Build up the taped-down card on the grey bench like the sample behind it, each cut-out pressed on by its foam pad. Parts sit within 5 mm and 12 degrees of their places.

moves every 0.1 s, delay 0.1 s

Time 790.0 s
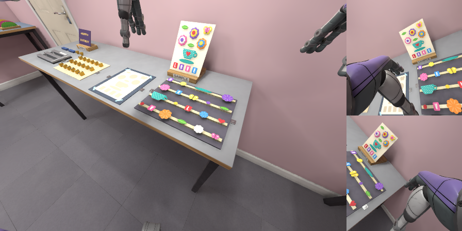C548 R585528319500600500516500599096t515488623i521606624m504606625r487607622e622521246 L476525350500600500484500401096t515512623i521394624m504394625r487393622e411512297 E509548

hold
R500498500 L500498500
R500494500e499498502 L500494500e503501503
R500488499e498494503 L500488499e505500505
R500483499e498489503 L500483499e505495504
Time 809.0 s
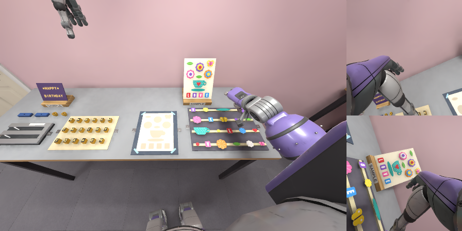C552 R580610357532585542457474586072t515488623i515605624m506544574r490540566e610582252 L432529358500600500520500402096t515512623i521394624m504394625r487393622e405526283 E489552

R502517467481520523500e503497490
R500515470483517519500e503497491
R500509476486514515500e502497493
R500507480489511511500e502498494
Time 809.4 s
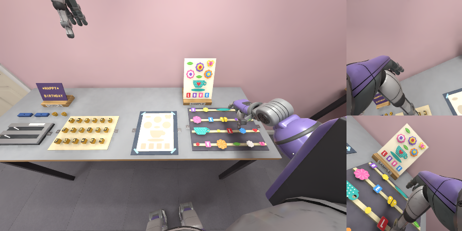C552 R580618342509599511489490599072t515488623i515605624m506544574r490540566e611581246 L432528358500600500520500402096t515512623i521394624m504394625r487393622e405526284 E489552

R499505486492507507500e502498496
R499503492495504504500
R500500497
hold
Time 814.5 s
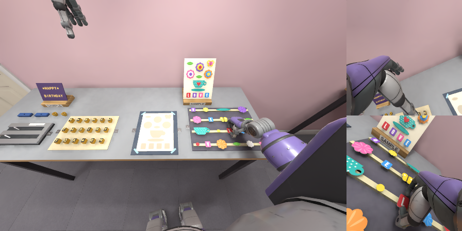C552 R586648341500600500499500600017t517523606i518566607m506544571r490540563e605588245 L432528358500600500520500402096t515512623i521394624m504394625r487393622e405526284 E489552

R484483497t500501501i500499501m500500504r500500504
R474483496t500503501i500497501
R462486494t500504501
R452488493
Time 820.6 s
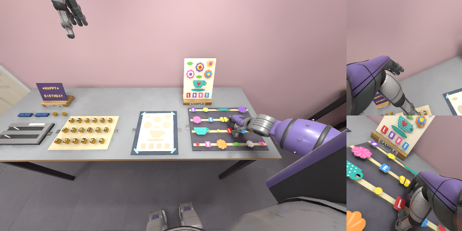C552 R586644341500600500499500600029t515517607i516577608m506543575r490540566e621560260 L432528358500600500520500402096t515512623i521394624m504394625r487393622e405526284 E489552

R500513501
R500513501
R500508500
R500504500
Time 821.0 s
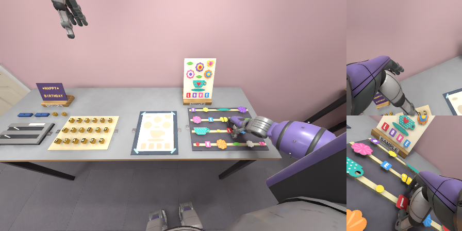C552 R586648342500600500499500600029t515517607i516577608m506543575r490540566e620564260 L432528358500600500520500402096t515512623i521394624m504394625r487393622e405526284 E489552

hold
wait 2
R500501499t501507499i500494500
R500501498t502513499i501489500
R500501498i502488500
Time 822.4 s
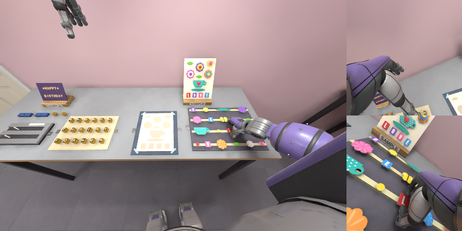C552 R586649341500600500499500600017t517524606i517567608m506543571r490540563e619565260 L432528358500600500520500402096t515512623i521394624m504394625r487393622e405526284 E489552

Rm500500497r500501498
R500498499
R500495499m500501498r500501499
R499494499
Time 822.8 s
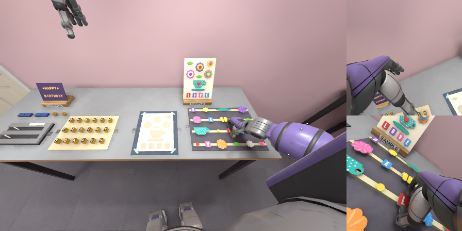C552 R586649341500600500499500600016t517524606i517567608m506543567r490541560e619564260 L432529358500600500520500402096t515512623i521394624m504394625r487393622e405526284 E489552

hold
hold
hold
hold
R495492500e503491504
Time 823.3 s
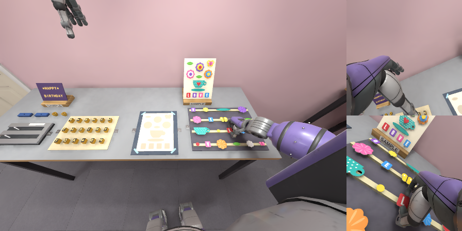C552 R585648341500600500499500600017t517524607i518567608m506544566r490542559e620563260 L432528358500600500520500402096t515512623i521394624m504394625r487393622e405526284 E489552

R489484498e504489504
R479481496
R469484494
R458486493
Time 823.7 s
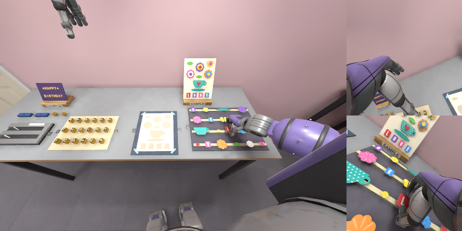C552 R581642340500600500499500600017t517524607i518567608m506544566r490542559e621560261 L432528358500600500520500402096t515512623i521394624m504394625r487393622e405526284 E489552

R449489491
R446492490
R446495490
R445498490
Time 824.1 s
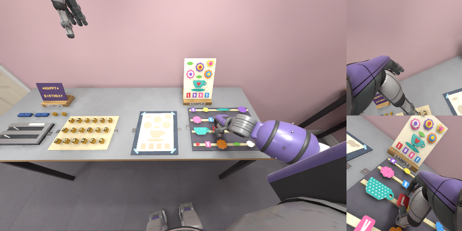C552 R558637336500600500499500600017t517524607i518567608m506544566r490542559e615571262 L432528358500600500520500402096t515512623i521394624m504394625r487393622e405526284 E489552

R444499490e466536510
R446500490
R445500490
R445501490
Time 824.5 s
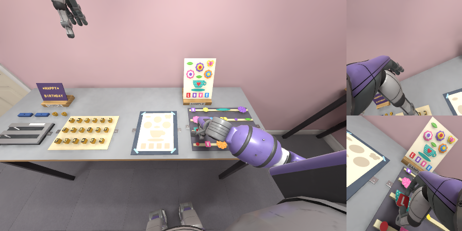C552 R535637332500600500499500600017t517524607i518567608m506544566r490542559e601586265 L432528358500600500520500402096t515512623i521394624m504394625r487393622e405526284 E489552

R445500490
R445500490e454523511
R446500490e454518510
R446500490e453515508
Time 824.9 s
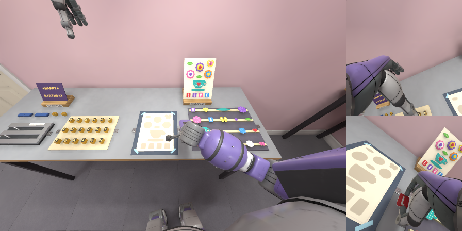C552 R515637328500600500499500600017t517524607i518567608m506544566r490542559e582598269 L432528358500600500520500402096t515512623i521394624m504394625r487393622e405526284 E489552

R446500490
R446502489
R445503490
R446506491e452502503
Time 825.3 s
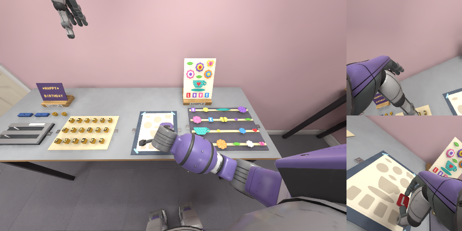C552 R492637324500600500499500600017t517524607i518567608m506544566r490542559e561604271 L432529358500600500520500402096t515512623i521394624m504394625r487393622e405526284 E489552

R447509490e454499502
R455512491e461498500
R462515492
R474516495
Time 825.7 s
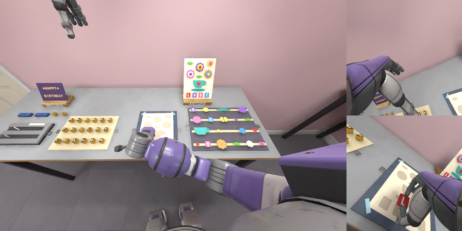C552 R469642319501600500499500600017t517524607i518567608m506544566r490542559e542604272 L432529358500600500520500402096t515512623i521394624m504394625r487393622e405526284 E489552

R484515497e488497502
R493511498e497498504
hold
R500500500
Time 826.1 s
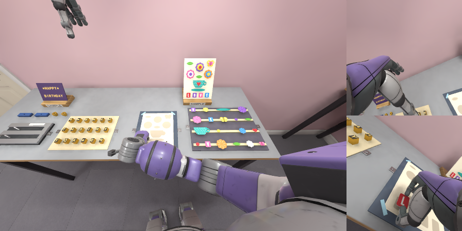C552 R463647318500600500499500600017t517524607i518567608m506544566r490542559e536603272 L432528358500600500520500402096t515512623i521394624m504394625r487393622e405526284 E489552

hold
R500501501
R502507502500501500500
R503512502
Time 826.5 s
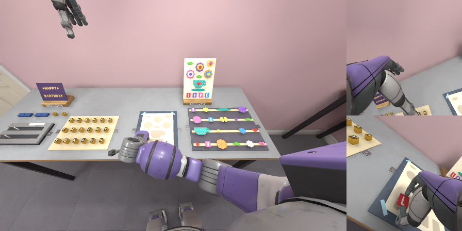C552 R462647318500600500499500600017t517524607i518567608m506544566r490542559e536603272 L432528358500600500520500402096t515512623i521394624m504394625r487393622e405526284 E489552

R502512501499501500500
R501508500
R500507500
R500506500
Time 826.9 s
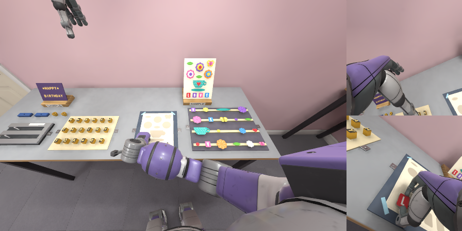C552 R463651319500600499501501600017t517524607i518567608m506544566r490542559e536603272 L432528358500600500520500402096t515512623i521394624m504394625r487393622e405526284 E489552

hold
R500504500
R500504500500500500500
hold
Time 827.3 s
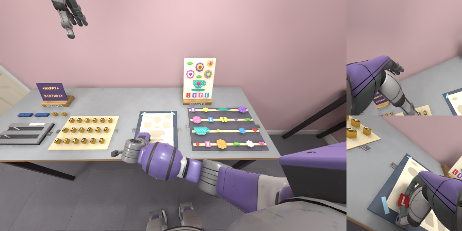C552 R463652319500600500501500600017t517524606i518567607m506544566r490542559e536603272 L432528358500600500520500402096t515512623i521394624m504394625r487393622e404526284 E489552

R500503500i500498500
Rt500501500i500499500
Rt500499500i500501500
Rt500498500
Rt500497500i500502500
Rt500497500i500503500
Rt499496500i499505500
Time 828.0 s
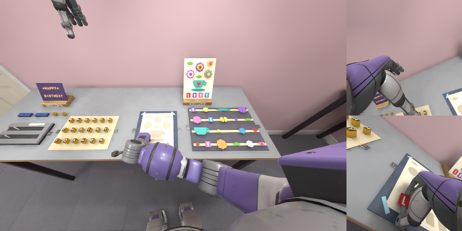C552 R463653319500600500501500600019t517522606i517568607m506544566r490542559e536603271 L432528358500600500520500402096t515512623i521394624m504394625r487393622e405526284 E489552

Rt499496501i499505501
Ri499504501
Rt500497500
Rt500498500i500502501
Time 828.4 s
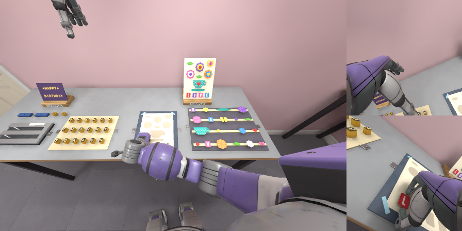C552 R463653319500600500501500600024t516519606i517572607m506544566r490542559e536603271 L432528358500600500520500402096t515512623i521394624m504394625r487393622e405526284 E489552

Rt500498500
hold
Rt501499500i500501501
Rt501499500
Rt500497500i499505501m500500502r500500502
R500497500m500499505r500499504
R501492500t500497500i499506501m500500506r500499505
R504484503t500500499i500502500m500500505r500499504
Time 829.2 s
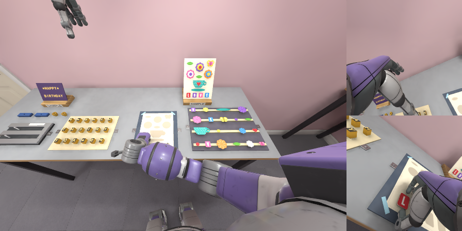C552 R463652319500600500501500600029t516516607i516576608m506544568r490541561e536603271 L432528358500600500520500402096t515512623i521394624m504394625r487393622e405526284 E489552

R509479507t500502500i500499500m500500503r500500503
R516477514
R522479520t500501500i500498500m500500501
R531481527m500500501e525495517
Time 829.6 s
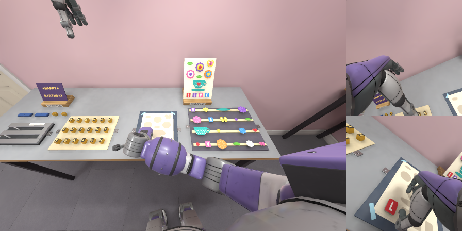C552 R468643323500600500501500600028t516517607i516577608m506544573r490541566e539603273 L432528358500600500520500402096t515512623i521394624m504394625r487393622e405526284 E489552

R537485532
R540490534
R539494533
R539497534
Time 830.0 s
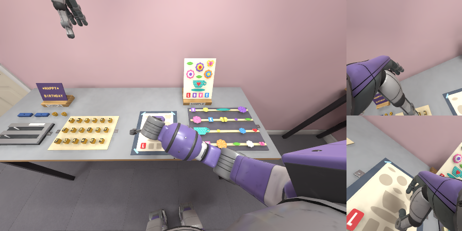C552 R483638336500600499501501600027t516518607i516576608m506544574r490541566e550601280 L432528358500600500520500402096t515512623i521394624m504394625r487393622e404526284 E489552

R540499534500499500500e530490512
R541500534
R540500534
R540500534
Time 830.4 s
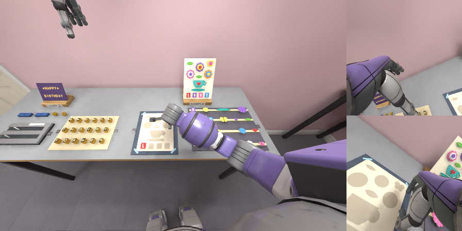C552 R500637350500600499500501600027t516518607i516576608m506544574r490541566e562597284 L432528358500600500520500402096t515512623i521394624m504394625r487393622e404526284 E489552

R540500534
R540502534
R541503535
R540505534e517486510
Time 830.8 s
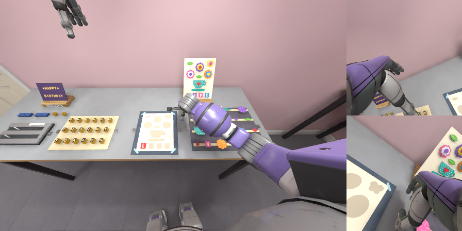C552 R517638365500600499500501600027t516518607i516576608m506544574r490541566e571593288 L432528358500600500520500402096t515512623i521394624m504394625r487393622e405526284 E489552

R540507533
R534509528501499500500
R527510523
R519512516
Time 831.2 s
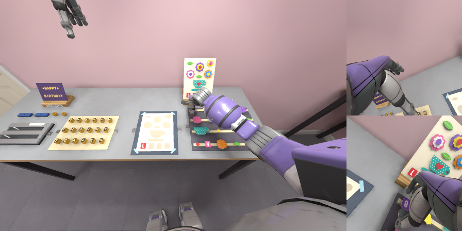C552 R532640378500600500499500600027t516518607i516576608m506544574r490541566e576587292 L432528358500600500520500402096t515512623i521394624m504394625r487393622e404526284 E489552

R512512510
R505508505
hold
hold
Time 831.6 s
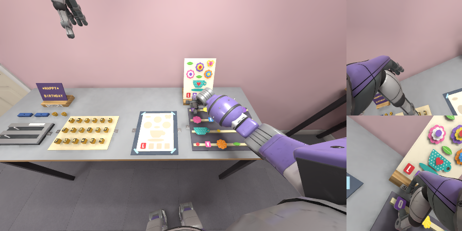C552 R537644381500600500499500600027t516518607i516576608m506544574r490541566e576586293 L432528358500600500520500402096t515512623i521394624m504394625r487393622e405526284 E489552

hold
R500507499
R500513499
R500514499
R500509499
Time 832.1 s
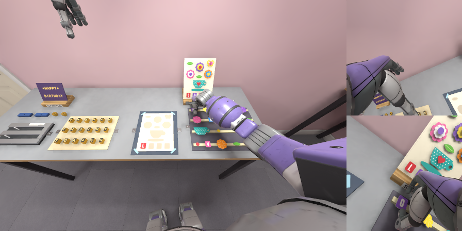C552 R536647381500600500499500600027t516518607i516576608m506544574r490541566e575587293 L432528358500600500520500402096t515512623i521394624m504394625r487393622e405526284 E489552

hold
hold
hold
Rt501506500i501494500
Rt501511500i501489500
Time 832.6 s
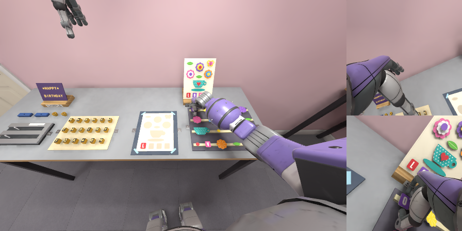C552 R536649381500600500499500600027t516518607i516576608m506544574r490541566e574588292 L432528358500600500520500402096t515512623i521394624m504394625r487393622e405526284 E489552

Rt501511500i501488500
Rt501508500i501495500
Rt500498500i501499499
Rt500497498i501497497m500500498r500500498
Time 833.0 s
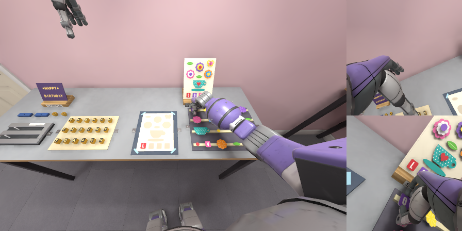C552 R536649381500600500499500600016t517525608i517568609m506544574r490541566e575588292 L432528358500600500520500402096t515512623i521394624m504394625r487393622e405526284 E489552

R500500500m500500497r500500497
R500495500t499500499i500494499m500500497
R498489498i500496500m500500497r500500497
R495484495i500497500m500500497r500500497
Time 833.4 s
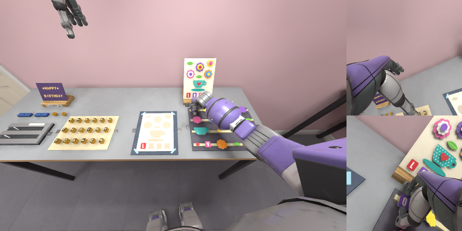C552 R536648381500600500499500600018t517522606i518566607m506544572r490541563e575588292 L432528358500600500520500402096t515512623i521394624m504394625r487393622e405526283 E489552

R489483489t500502499m500500497
R482483482m500500497r500501498
R473485474
R466487468
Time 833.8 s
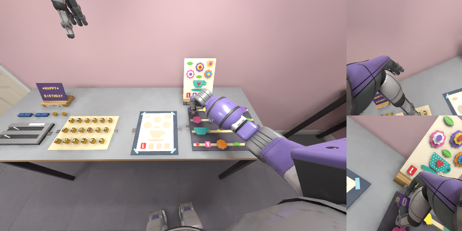C552 R532642376500600500499500600017t517523607i517566608m506544568r490541560e577588291 L432528358500600500520500402096t515512623i521394624m504394625r487393622e405526284 E489552

R462491463e493509492
R462494463
R461496462
R461499461
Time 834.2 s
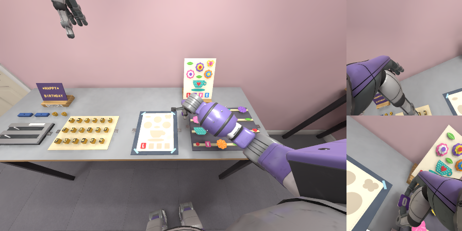C552 R519638364500600501499499600017t517523607i517566608m506544567r490542559e574592287 L432528358500600500520500402096t515512623i521394624m504394625r487393622e405526284 E489552

R461500462
R460501462
R461501463e475510491
R462502462e475509491
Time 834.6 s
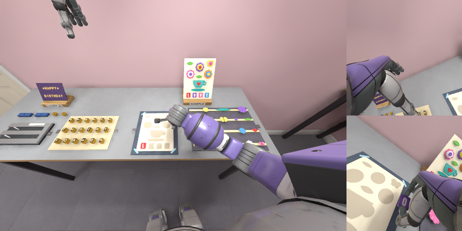C552 R500637346500600500499500600017t517523607i517566608m506544567r490542559e565598282 L432528358500600500520500402096t515512623i521394624m504394625r487393622e405526284 E489552

R461504462e473510489
R460508461e470510486
R465511466e473508486
R471513471e477506487
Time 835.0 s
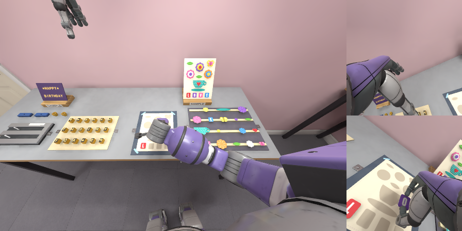C552 R484639329500600500499500600017t517523607i517566608m506544567r490542559e554602277 L432529358500600500520500402096t515512623i521394624m504394625r487393622e405526284 E489552

R478516477
R485517485
R492513492
R497507497
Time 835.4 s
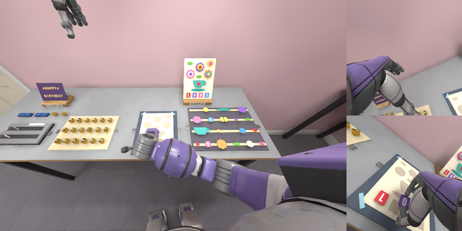C552 R474645320500600500499500600017t517523607i517566608m506544567r490542559e547604272 L432528358500600500520500402096t515512623i521394624m504394625r487393622e405526284 E489552

hold
hold
hold
R499506500500502500500
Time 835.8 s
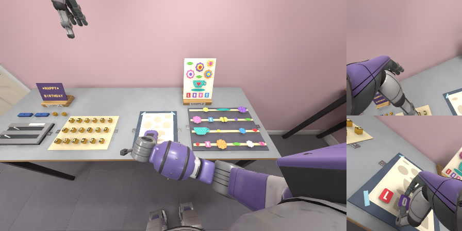C552 R473647319500600500499500600017t517523607i517566608m506544567r490542559e546605271 L432528358500600500520500402096t515512623i521394624m504394625r487393622e405526284 E489552

R499513500500503500500
R499513500
R500509501500501500500
R500506501
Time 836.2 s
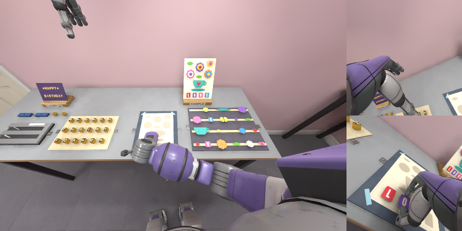C552 R473651319500600500502500600017t517523607i517566608m506544567r490542559e545605270 L432528358500600500520500402096t515512623i521394624m504394625r487393622e405526284 E489552

R500506500
hold
R500504500
hold
hold
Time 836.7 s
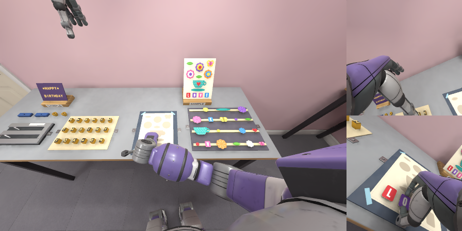C552 R473652319500600500502500600017t517523606i517566607m506544567r490542559e545605270 L432528358500600500520500402096t515512623i521394624m504394625r487393622e404526284 E489552

Rt500501500
Rt500501500i500499500
Rt500499500i500501500
Rt500498500
Rt500497500i500502500
Rt500497500i500503500
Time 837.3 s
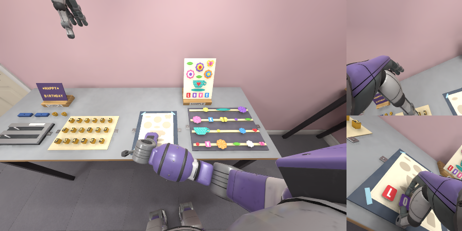C552 R473652319500600500502500600017t516523606i517567607m506544567r490542559e545605270 L432528358500600500520500402096t515512623i521394624m504394625r487393622e404526284 E489552

Rt498496501i499505501
Rt499496501i499505501
hold
Rt500497500i499503501
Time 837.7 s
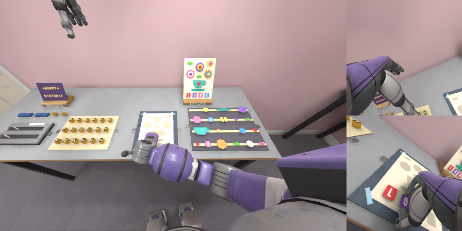C552 R473653319500600500502500600023t515519606i517571607m506544567r490542559e545605270 L432528358500600500520500402096t515512623i521394624m504394625r487393622e405526284 E489552

hold
hold
R501497499t501495501i499507501m500500503r500499503
R502492500m500500505r500499505
R505484501t500499500i499504500m500500506r500499505
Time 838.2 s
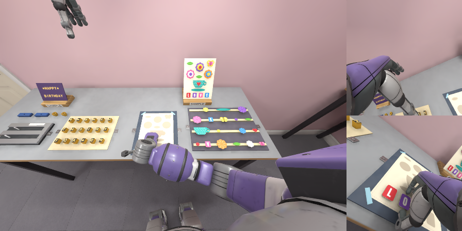C552 R473652319500600500502500600028t515516607i516574608m506544567r490541560e545605269 L432528358500600500520500402096t515512623i521394624m504394625r487393622e405526284 E489552

R511478501t500503499i500499499e511498506
R521477500r500500502
R531479500i500498500m500500501
R542482500499499499500m500500501
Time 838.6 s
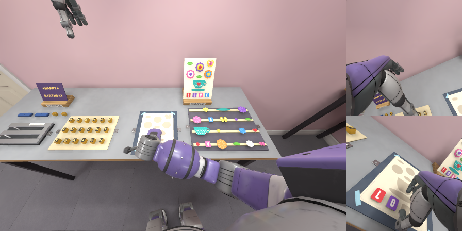C552 R479643319500600500502500600028t516517606i516577607m506544573r490540565e550605271 L432528358500600500520500402096t515512623i521394624m504394625r487393622e405526284 E489552

R550485501
R554490500e552492495
R554494500500499500500e553488494
R554497501e554485491
